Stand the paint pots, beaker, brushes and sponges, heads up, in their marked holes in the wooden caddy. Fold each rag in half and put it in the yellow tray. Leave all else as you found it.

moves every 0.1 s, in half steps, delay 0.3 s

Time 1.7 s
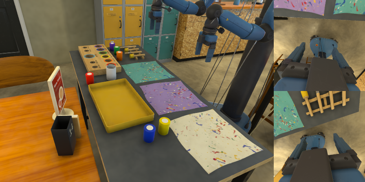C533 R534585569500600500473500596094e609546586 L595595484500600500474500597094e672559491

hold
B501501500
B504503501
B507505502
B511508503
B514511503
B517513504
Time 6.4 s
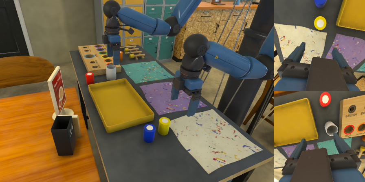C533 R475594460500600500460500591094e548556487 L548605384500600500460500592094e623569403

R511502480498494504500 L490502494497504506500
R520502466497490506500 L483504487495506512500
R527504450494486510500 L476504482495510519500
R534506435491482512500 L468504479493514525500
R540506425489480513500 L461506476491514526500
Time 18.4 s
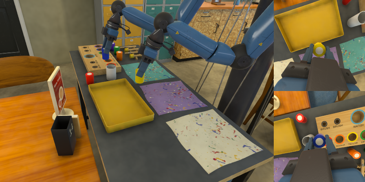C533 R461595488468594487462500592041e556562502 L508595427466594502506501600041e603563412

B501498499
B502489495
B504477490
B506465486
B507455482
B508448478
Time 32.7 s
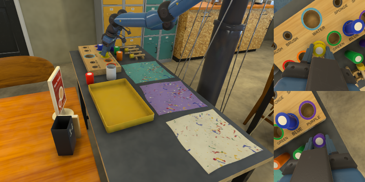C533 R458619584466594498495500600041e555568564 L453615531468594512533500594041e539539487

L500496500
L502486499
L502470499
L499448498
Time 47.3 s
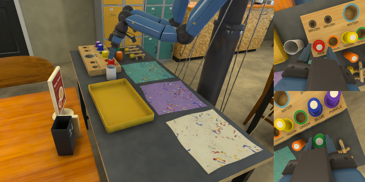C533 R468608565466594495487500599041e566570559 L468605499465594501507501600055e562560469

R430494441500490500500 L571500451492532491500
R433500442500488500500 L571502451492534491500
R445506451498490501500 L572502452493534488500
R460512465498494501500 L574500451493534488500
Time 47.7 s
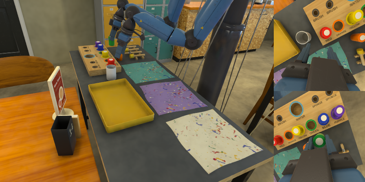C533 R458599556467594494482500598041e556568559 L482600489472596505529504596060e570565464

R478524481500496500500 L574498451492534491500
R491532492 L572498452492532491500
R498530497 L571500451492532491500
R502522499 L573500450494534490500
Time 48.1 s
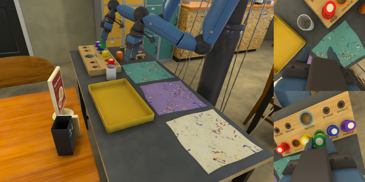C533 R447601547468594491476501597041e544565557 L498600479481598506553505585060e582568459

R503512501 L573498450494534490500
L571498451492532491500
R500498500 L571500451492532491500
L565502456493530492500
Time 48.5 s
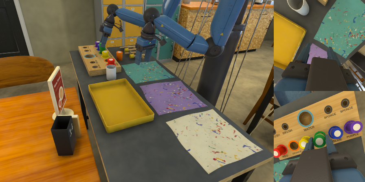C533 R446607546468594491475500597041e544565557 L514599468489599505573505568060e593570455

L536502475495518496500
L511502491
hold
L498500501
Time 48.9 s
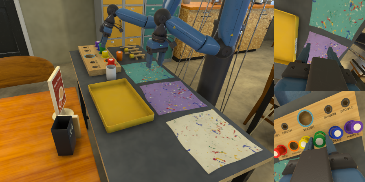C533 R446607546468594491475500597041e544565557 L528599458495600502587503550060e604570454

hold
hold
hold
hold
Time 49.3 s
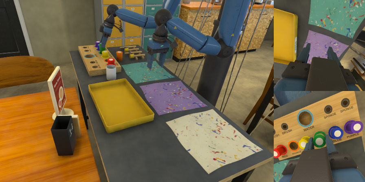C533 R446607546468594491475500597041e544565557 L528600458495600502587503549060e606570454

R500502500
R500508500
R500510500
R502510499
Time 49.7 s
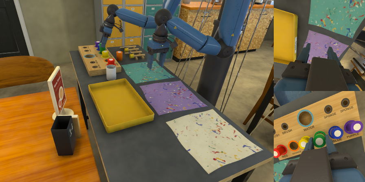C533 R446607546468594491475500597041e544565557 L528600458495600502587503549060e605570454

R503510501
R501510502
R500510500
R499510498
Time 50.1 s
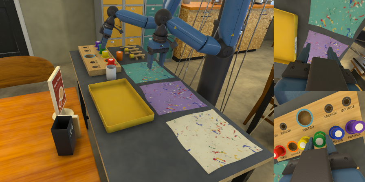C533 R446610546468594491475500597041e544565557 L528600458495600502587503549060e605570454

R500510500
R500510500
R500510500
R500508500
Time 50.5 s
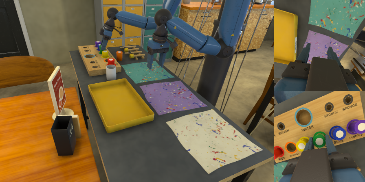C533 R446612546468594491475500597041e545566557 L528600458495600502587503549060e605570454

R503508501
R503510501
R500508500
hold
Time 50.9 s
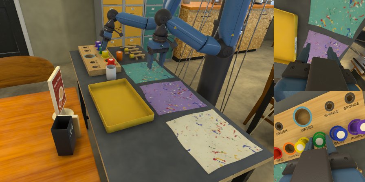C533 R446615546468594491475500597041e545566557 L528600458495600502587503549060e605570454

R500504500500500500500
hold
R500500500
L500500500
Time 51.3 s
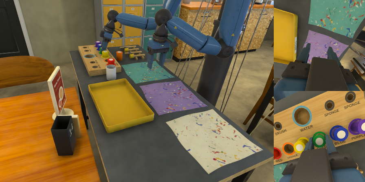C533 R446615546467594491475500597041e545566557 L528600458495600502587503549060e605570454

hold
hold
hold
R500500500500500500511
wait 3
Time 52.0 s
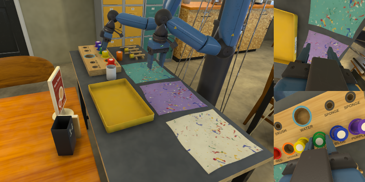C533 R446615546467594491475500597041e545566557 L528600458495600502587503549060e605570454

R500496500
R500490500
R500476500
R500458500
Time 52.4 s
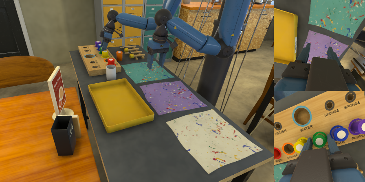C533 R446615546467594491475500597052e545566557 L528600458495600502587503549060e606570454

R512450498
R541458491500498500500
R567472488500496500508
R583488485500496500500
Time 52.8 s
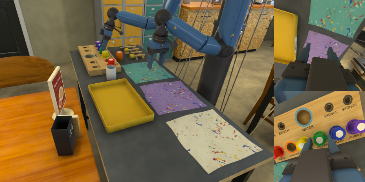C533 R446610546467594491475500597052e545566557 L528600458495600502587503549060e605570454

R587498483500494500500
R581504484
R565510489500496500500
R543522491
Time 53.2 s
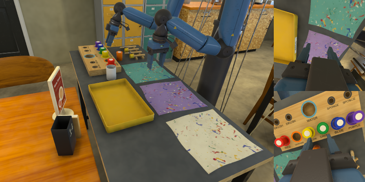C533 R459603544467594491473500596052e556568557 L528600458495600502587503549060e605570454

R525532495
R512538498
R504538500
R500538500
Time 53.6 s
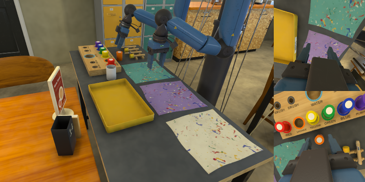C533 R474606541467594490470500595060e570570558 L528600458495600502587503549060e605570454

R500536500
R500528500
R500518500
R500508500
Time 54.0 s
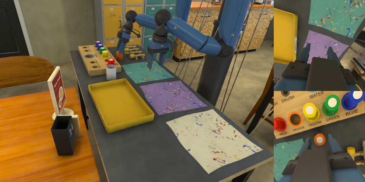C533 R475614541467594490470500595060e573570559 L528600458495600502587503549060e605570454

hold
hold
R500498500500500500494
hold
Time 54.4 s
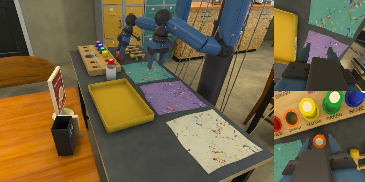C533 R475619541467594490470500595060e573570559 L528600458495600502587503549060e605570454

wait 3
R500500500500500500494
hold
R500500500500500500494
hold
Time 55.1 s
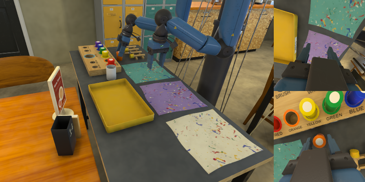C533 R475619541467594490470500595054e573570559 L528600458495600502587503549060e606570454

R500500500500500500494
hold
hold
hold
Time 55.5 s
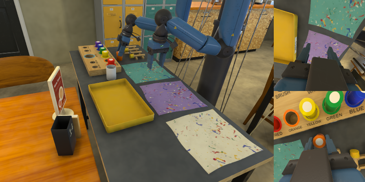C533 R475619541467594490470500595042e573570559 L528600458495600502587503549060e605570454

R500500500500500500494
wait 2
R500488500
R500476500
R500456500
R500438500
R496424493500498500500
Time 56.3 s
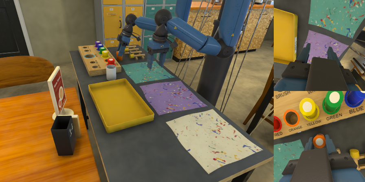C533 R475618541467594490470500595041e573570559 L528600458495600502587503549060e606570454

R490420483
R474446455500496500500
R458480430500492500500
R449496418500492500500
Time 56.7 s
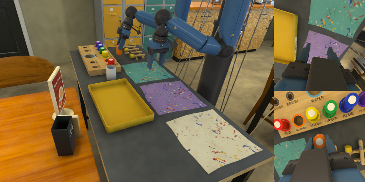C533 R475605540467594489469500595041e571570558 L528600458495600502587503549060e605570454

R452500419500492500500
R462506432500494500500
R472512451498494501500
R484524472
